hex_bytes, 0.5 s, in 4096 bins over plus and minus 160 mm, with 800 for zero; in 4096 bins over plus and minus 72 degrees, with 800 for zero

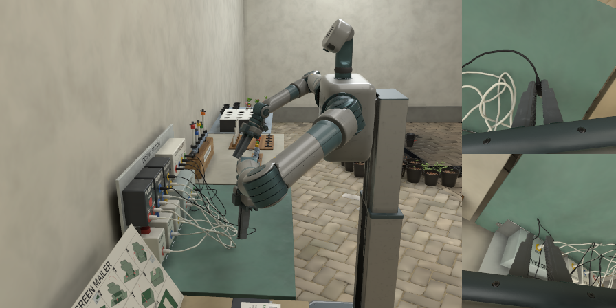R 10 691 2081, -50 82 -28, 49 0 -87, 22. L 18 775 1422, -10 99 -3, 36 0 -93, 11. Base. Camera 887, -1 31 95, 100 3 0

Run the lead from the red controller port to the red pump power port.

8007FB804800800800D442BB6CE50B8477839A8FFF800800800
